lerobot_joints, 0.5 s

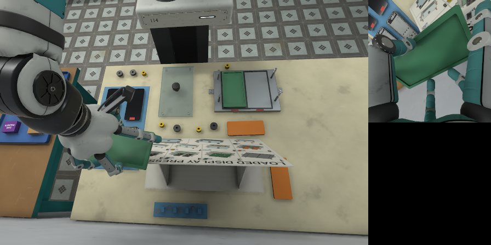R joints 9 28 87 0 65 0, 638 -91 316, 0 -1 -100, 99 -15 1, 79, tips 0 -50 147, 100 -33 140, 25 39 146, -25 39 146, -100 -32 140. Torso joints 780. Base. Camera 759 119 739, -39 -10 -92, -3 99 -10
{"j1.pos": 8.8, "j2.pos": 27.6, "j3.pos": 87.0, "j4.pos": -0.5, "j5.pos": 65.0, "j6.pos": -0.1, "grip.pos": 50, "thumb_x.pos": 0.0, "thumb_y.pos": -50.1, "thumb_z.pos": 146.6, "index_x.pos": 99.6, "index_y.pos": -32.5, "index_z.pos": 140.2, "middle_x.pos": 25.0, "middle_y.pos": 39.4, "middle_z.pos": 146.4, "ring_x.pos": -24.8, "ring_y.pos": 39.2, "ring_z.pos": 146.3, "little_x.pos": -99.6, "little_y.pos": -32.5, "little_z.pos": 140.2, "t1.pos": 780.0, "forward.pos": 0.0, "left.pos": 0.0, "turn_left.pos": 0.0}

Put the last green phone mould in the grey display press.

{"j1.pos": -0.5, "j2.pos": 16.1, "j3.pos": 105.4, "j4.pos": -0.3, "j5.pos": 58.3, "j6.pos": 20.9, "grip.pos": 41, "thumb_x.pos": 0.0, "thumb_y.pos": -35.3, "thumb_z.pos": 142.7, "index_x.pos": 99.5, "index_y.pos": -32.4, "index_z.pos": 140.7, "middle_x.pos": 20.5, "middle_y.pos": 28.8, "middle_z.pos": 144.0, "ring_x.pos": -20.6, "ring_y.pos": 27.9, "ring_z.pos": 143.5, "little_x.pos": -99.5, "little_y.pos": -32.4, "little_z.pos": 140.7, "t1.pos": 780.0, "forward.pos": 0.0, "left.pos": 0.1, "turn_left.pos": 0.0}
